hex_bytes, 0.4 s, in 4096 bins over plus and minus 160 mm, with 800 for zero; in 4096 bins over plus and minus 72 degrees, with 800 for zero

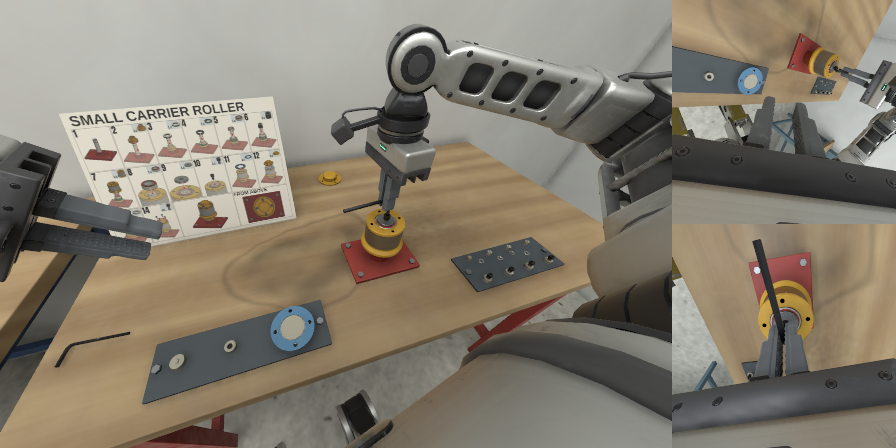R 91 254 319, 0 100 0, -36 0 93, 5. L -210 181 162, 63 71 32, 63 -71 32, 22. Base. Camera 420, 0 70 72, 100 0 0

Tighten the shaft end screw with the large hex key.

7D97B47FF7FE7F9271FFF800800800800800800CD7800800800
